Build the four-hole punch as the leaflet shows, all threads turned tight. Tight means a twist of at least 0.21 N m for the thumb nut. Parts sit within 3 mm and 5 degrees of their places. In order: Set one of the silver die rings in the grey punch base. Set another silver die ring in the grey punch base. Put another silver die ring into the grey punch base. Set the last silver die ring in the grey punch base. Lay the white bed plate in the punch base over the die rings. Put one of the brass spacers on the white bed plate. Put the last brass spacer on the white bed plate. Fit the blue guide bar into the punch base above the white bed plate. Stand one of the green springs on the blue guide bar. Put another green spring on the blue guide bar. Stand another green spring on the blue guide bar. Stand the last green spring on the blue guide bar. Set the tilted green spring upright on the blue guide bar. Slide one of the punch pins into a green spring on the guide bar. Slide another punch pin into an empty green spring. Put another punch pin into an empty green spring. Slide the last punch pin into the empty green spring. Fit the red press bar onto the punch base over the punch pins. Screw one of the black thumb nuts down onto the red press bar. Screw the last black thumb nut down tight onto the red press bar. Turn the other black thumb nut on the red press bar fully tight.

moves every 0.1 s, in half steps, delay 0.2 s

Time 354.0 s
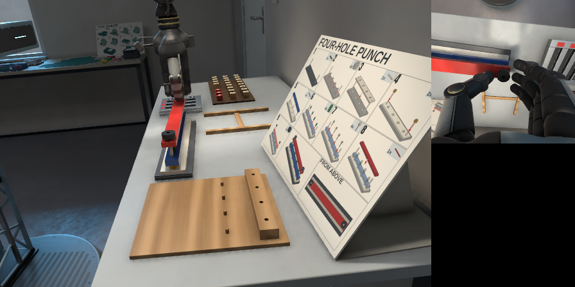C523 R466561487500600500470500595037t500469676i530529678m500529678r470528678e415389475

R499504498500420500500
R500506500500440500500
R500504500500470500500
R500500500500492500500
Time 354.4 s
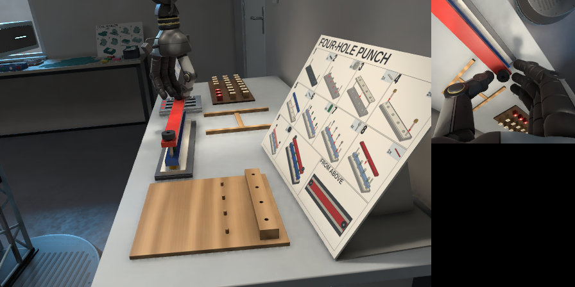C523 R466562487500600500421500561037t500469676i530529678m500529678r470528678e416389468

hold
hold
Rr500499500
R500500500500502500500t500504500i500497500m500496500r500496500
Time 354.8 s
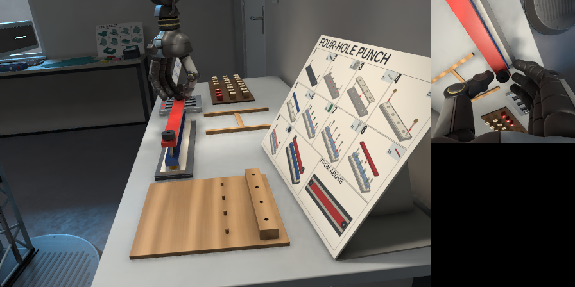C523 R466562487500600500413500549037t500469676i530529678m500529678r470528678e417389466

Rt500508500i500493500m500493500r500492500
R502500499500504500500t500511500i500490500m500490500r500490500
Rt500507500i500490500m500495500r500495500
Rt500499500i500496500m500500499r500495500
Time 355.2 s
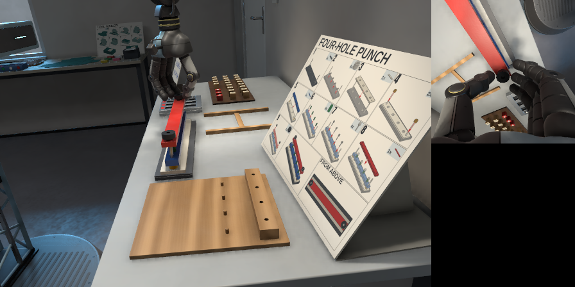C523 R466562487500600500413500550031t500472676i530526678m500526678r470525678e417390467

R500500500500502500500t500502499i500501500m500498499r500499500
R502502499500508500500t500511496i500498499m500493498r500495498
R501500497500526500500t500520493i500493497m500488497r500492497
R499500498500550500500t500525490i500489496m500484496r500489496
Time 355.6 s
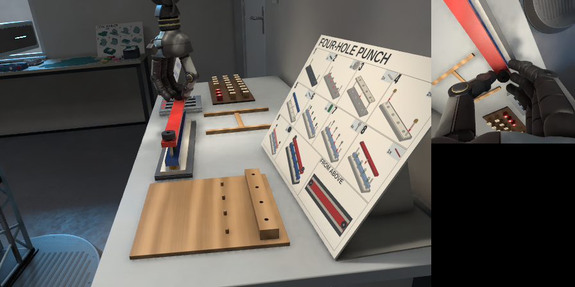C523 R466562487500600500414500552027t500475676i530519678m500524678r470518678e417390467

R498500501500576500500t500521491m500483495
R496500501500592500500t500519492
R494500502500600500500t500516493i500499500r500499500e487498553
R496500501500602500500t500515494i500501501m500483495r500501501
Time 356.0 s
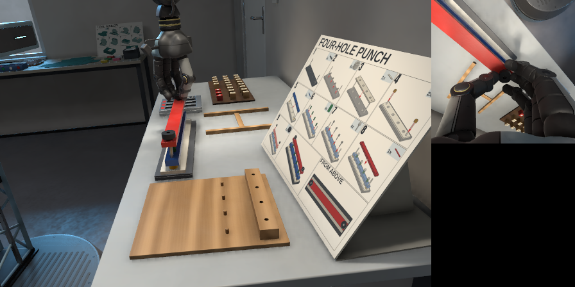C523 R466562486500600500438500578022t500480675i530510674m500526679r470509675e416389471

R497500503500602500500t500513495i500502501m500485496r500502501
R497500503500600500500t500512495i500502501m500484495r500502501
R499500503500600500500t500511496i500502501r500502501e485506556
R499500503500602500500i500502501m500485496r500502501
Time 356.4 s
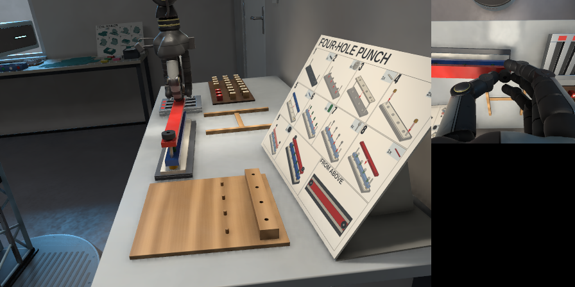C523 R466562486500600500517500599022t500480675i530510675m500526679r470508675e413390483

R499500503500602500500t500510497
R499500503500602500500
R501500502500600500500t500510496i500501500m500486496r500501500
R500502500500600500500t500509496i500502500e485516560
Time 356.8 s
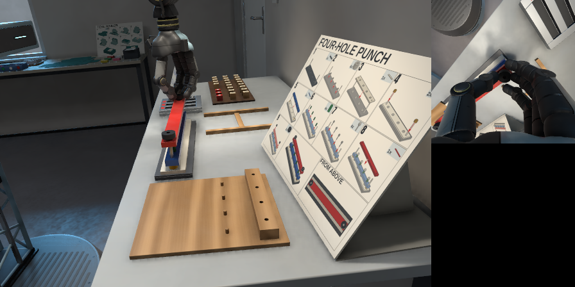C523 R465562486500600500574500567023t500480675i530512676m500526679r470510676e411391491

R500500500500600500500t500509497r500502500
R501500502500598500500
R500500500500584500500
R500500500500564500500t500510496i500499500r500499500
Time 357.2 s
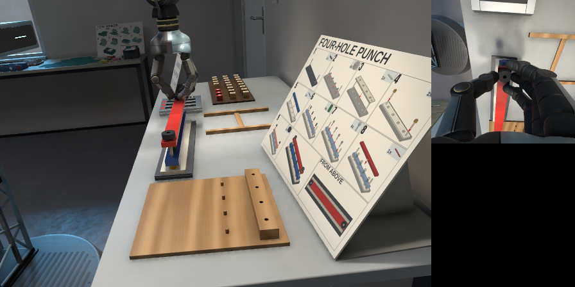C523 R465562487500600500599500489023t500480676i530513676m500525679r470511676e407394505

R500502500500536500500t500511496m500486496
hold
hold
hold
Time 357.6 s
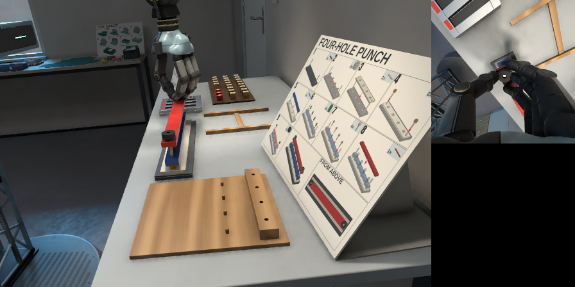C523 R465562487500600500588500452022t500479676i530513676m500525679r470511676e406396509

hold
R501500497501524502500
R502500499501548502500e492516532
R502500499500556500500
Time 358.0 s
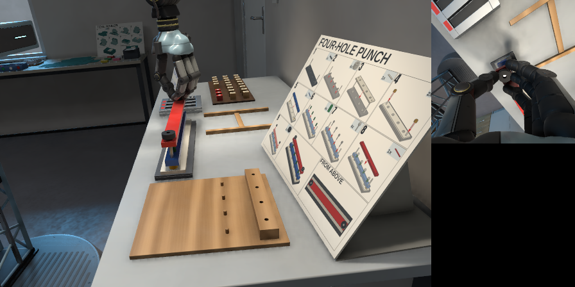C523 R465562487500600500587500450022t500479676i530513676m500525679r470511676e405396510

R502500499500554500500
R502500499500534500500t500510496
hold
hold
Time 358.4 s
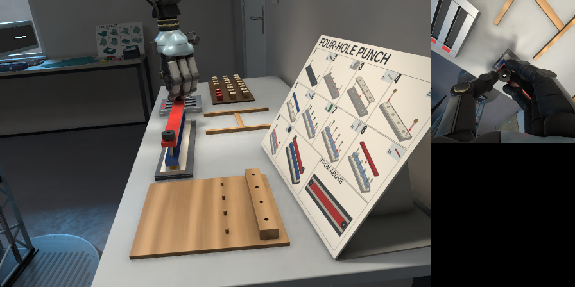C523 R465562487500600500561500421022t500479676i530513676m500525679r470511676e404399516

hold
hold
R501500497500524500500
R501500497500548500500
R502500499500556500500e492520532
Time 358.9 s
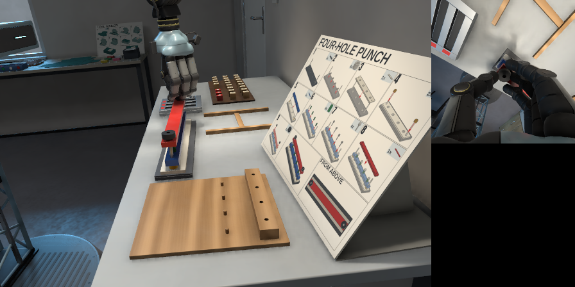C523 R465562487500600500561500420023t500479676i530513676m500525679r470511676e404399516

R502502499500554500500
R503502497500534500500
R501500497
hold
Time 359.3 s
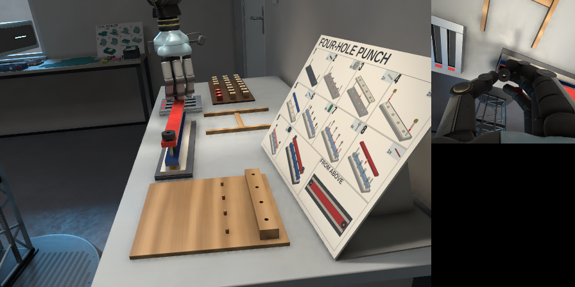C523 R466562487500600500528500404023t500479676i530513676m500524679r470511676e402402522

hold
hold
R503500497500524500500
R503500497500548500500
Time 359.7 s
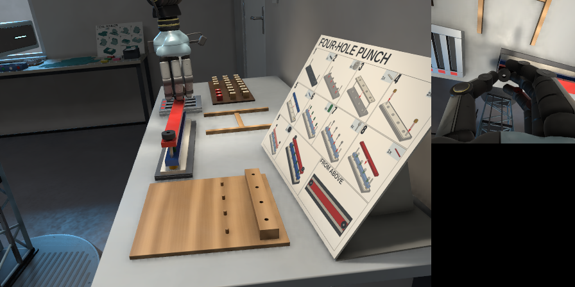C523 R466562487500600500523500403023t500478676i530513676m500524679r470511676e402403522

R503502497500558500500
R503502497500554500500e493522528
R503500497500534500500t500512496m500486495
hold
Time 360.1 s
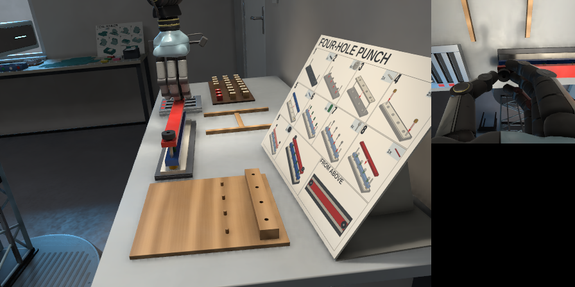C523 R466562487500600500491500400023t500478676i530513676m500524679r470511676e401405525

hold
hold
hold
R501502496500524500500
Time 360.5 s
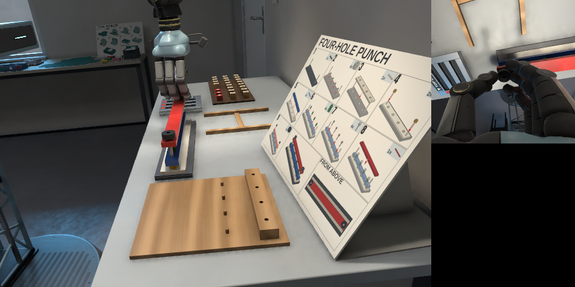C523 R466562487500600500482500402023t500478676i530513676m500524679r470511676e400407528

R501502496500548500500
R501500496498558501500
R501500496498554501500e493522528
R501502496500534500500
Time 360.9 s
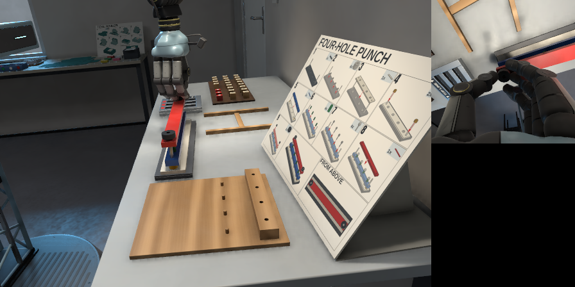C523 R466562487500600500461500408023t500478676i530513676m500524679r470511676e400408529

R501502496500514500500
hold
hold
hold
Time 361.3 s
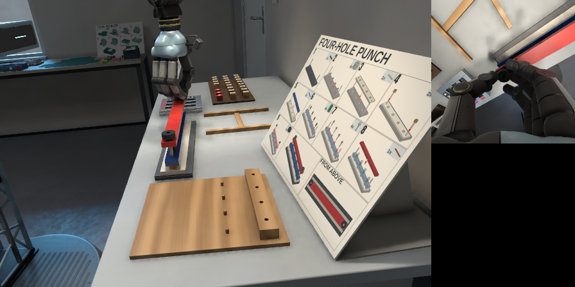C523 R466562487500600500443500418023t500478676i530513676m500524679r470511676e399411533

Rt500507498m500493498
R498500494500502500500t500501500m500499500
R498500494500504500500t500499500i500501500m500501500r500501500
hold
R499502496t500500499i500502500m500501500r500502500
R499502496500502500500t500500499i500502500m500502500r500502500
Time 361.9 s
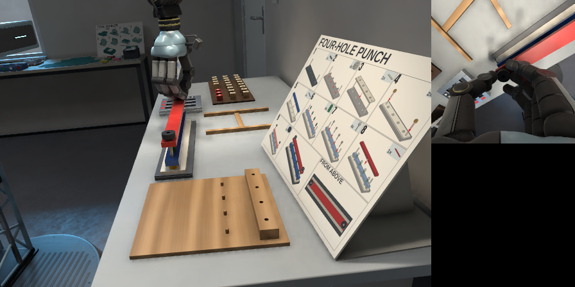C523 R466562487500600500442500419026t500476677i530513676m500525679r470511676e399410533

R499502496500504500500t500497499i500506500m500505499r500506500
R499500496498498501500t500493499i500512501m500507499r500514501
R499496498498476501500t500493500i500512502m500504500r500514502
R500494500500450500500t500494500i500509502m500501500e502482482
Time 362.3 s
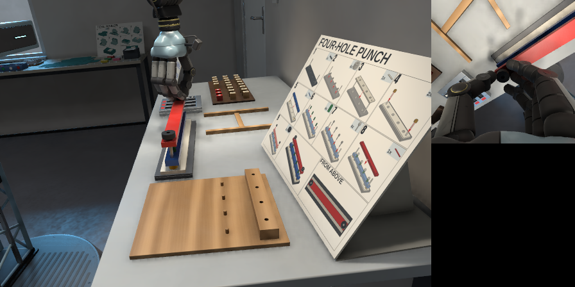C523 R466562486500600500440500420032t500472676i530517676m500528678r470515676e399411533

R500494500500430500500t500499500m500498500r500505501
R497498499500418500500t500501500
R500498500500412500500t500502500e512472462
R499500498500410500500i500501500
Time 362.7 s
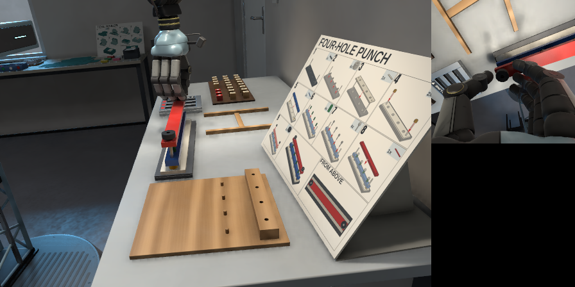C523 R466561486500600500477500403040t500467676i530528678m500530678r470527678e400406527

R500500500500408500500
R499500498500406500500e512476456
R500500500500410500500r500501500
R500504500500424500500
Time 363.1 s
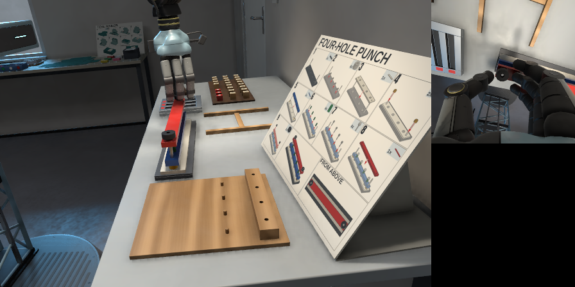C523 R466562486500600500536500407038t500468676i530528678m500529678r470528678e403401520

R502504499500448500500
R499502498500476500500
R500500500500494500500
hold
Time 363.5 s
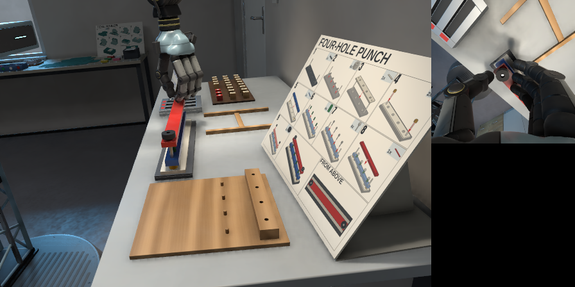C523 R466562486500600500580500440037t500469676i530528678m500529678r470529678e405398512

hold
R499500503500502500500t500501500i500499500m500498500r500499500
R498500505t500505500i500496500m500495500r500496500
R499500503500502500500t500508500i500492500m500491500r500492500
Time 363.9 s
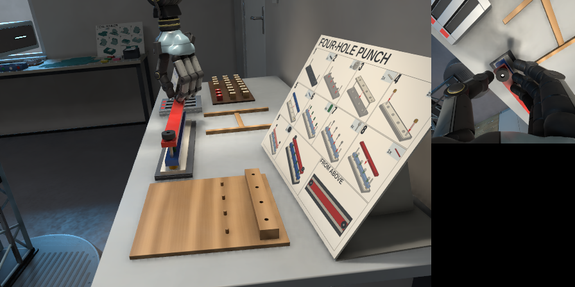C523 R466562486500600500581500442037t500469676i530528678m500529678r470529678e405397512

R500500500500504500500t500511500i500490500m500489500r500490500
Rt500501500i500501500m500499500r500501500
R498500501500502500500t500504498i500501499m500497498r500501499
R498500501500502500500t500513494i500497498m500492496r500497498
